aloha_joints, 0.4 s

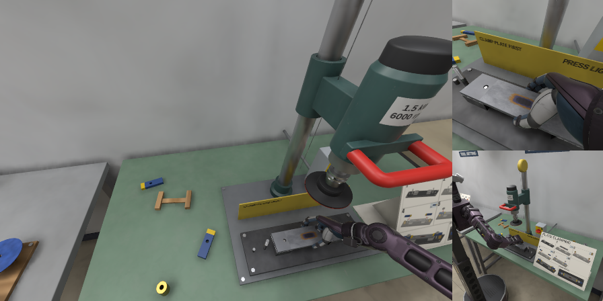R joints -23 68 -9 101 102 -30 -9, 350 -304 49, -12 51 -85, 99 10 -8, 50, tips 12 7 105, 19 72 105, 5 68 105, -9 36 47, -18 35 42. Torso joints 804. Base. Camera 133 -11 668, 72 -5 -69, -8 -100 0
[-0.406, 1.191, -0.158, 1.761, 1.772, -0.518, -0.151, 0.62, 0.012, 0.007, 0.105, 0.019, 0.072, 0.105, 0.005, 0.068, 0.105, -0.009, 0.036, 0.047, -0.018, 0.035, 0.042, 0.804, 0.000, 0.000, 0.000]

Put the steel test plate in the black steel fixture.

[-0.409, 1.191, -0.155, 1.760, 1.776, -0.518, -0.155, 0.71, 0.012, 0.002, 0.105, 0.019, 0.076, 0.105, 0.004, 0.072, 0.105, -0.009, 0.036, 0.047, -0.018, 0.035, 0.042, 0.804, 0.000, 0.000, 0.000]
